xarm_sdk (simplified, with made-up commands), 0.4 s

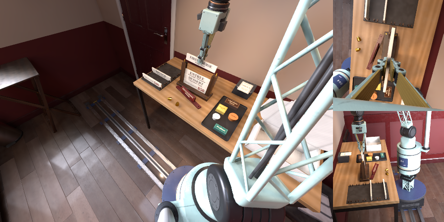R 694 -96 1104, 3 3 -100, 67 -75 0, 9. Base. Camera 53 202 1475, 59 -7 -81, -12 -99 0
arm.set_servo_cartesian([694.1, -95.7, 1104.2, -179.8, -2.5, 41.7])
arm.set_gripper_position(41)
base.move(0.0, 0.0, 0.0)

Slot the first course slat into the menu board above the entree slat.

arm.set_servo_cartesian([694.1, -95.7, 1093.2, -180.1, -2.8, 41.7])
arm.set_gripper_position(0)
base.move(0.1, 0.0, 0.0)
